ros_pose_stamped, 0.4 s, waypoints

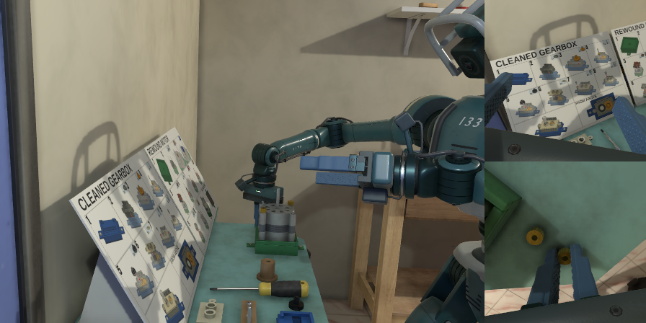R 480 -310 16, 0 0 -100, 73 -69 0, 14. L 476 220 297, 89 -45 -7, -44 -81 -38, 110. Base. Camera 670 921 453, -10 -98 -20, -99 9 4
right_pose: {position: {x: 0.4800, y: -0.3104, z: 0.0155}, orientation: {x: 0.919, y: 0.395, z: 0.001, w: 0.001}}
right_gripper: {position: 0.0136}
left_pose: {position: {x: 0.4765, y: 0.2195, z: 0.2974}, orientation: {x: 0.664, y: -0.307, z: 0.681, w: 0.026}}
left_gripper: {position: 0.1100}
base: {forward: 0.0000, left: 0.0000, turn_left: 0.000}

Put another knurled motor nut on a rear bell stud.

right_pose: {position: {x: 0.4805, y: -0.3096, z: 0.0708}, orientation: {x: 0.822, y: 0.570, z: 0.002, w: 0.001}}
right_gripper: {position: 0.0077}
left_pose: {position: {x: 0.4765, y: 0.2196, z: 0.2974}, orientation: {x: 0.664, y: -0.307, z: 0.681, w: 0.026}}
